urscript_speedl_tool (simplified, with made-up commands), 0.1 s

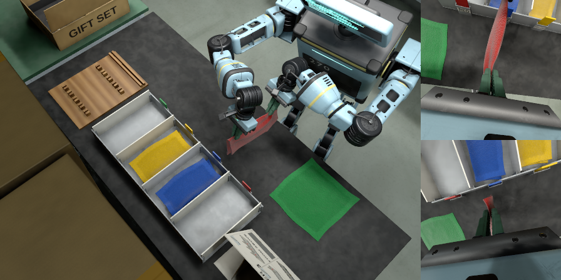R 92 1289 760, -16 98 -13, -60 0 80, 7. L 227 1286 866, -32 91 -25, -61 0 79, 4. Base. Camera 1479, 0 87 50, 100 0 0

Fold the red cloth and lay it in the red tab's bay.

right: speedl(in_tool([0.083, 0.062, -0.011, 0.03, -0.03, -0.13]), a=5)
right: rq_move(237)
left: speedl(in_tool([0.074, 0.073, 0.023, -0.01, 0.06, -0.16]), a=5)
left: rq_move(252)
set_base([0.000, 0.000, 0.00])
